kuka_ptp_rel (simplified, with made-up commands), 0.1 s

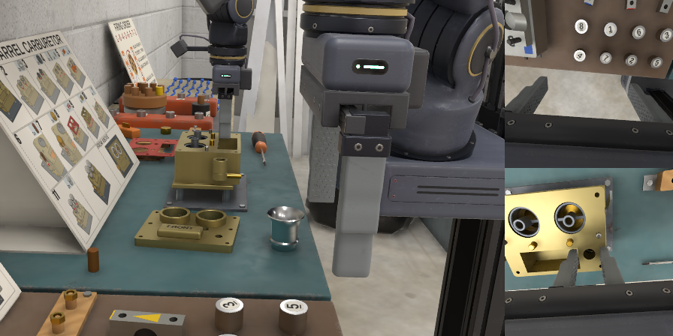R joints -34 38 -12 123 -23 30 45, 345 -76 888, 0 0 -100, -1 -100 0, 29. L joints 39 14 -23 93 -5 57 -59, 260 587 988, 0 0 -100, 0 -100 0, 110. Torso joints 542. Base. Camera 331 936 1128, -4 -95 -30, -100 3 5

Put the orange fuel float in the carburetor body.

R: PTP_REL {A1 0.12, A2 -1.42, A3 0.34, A4 -0.17, A5 0.20, A6 1.62, A7 -0.68}
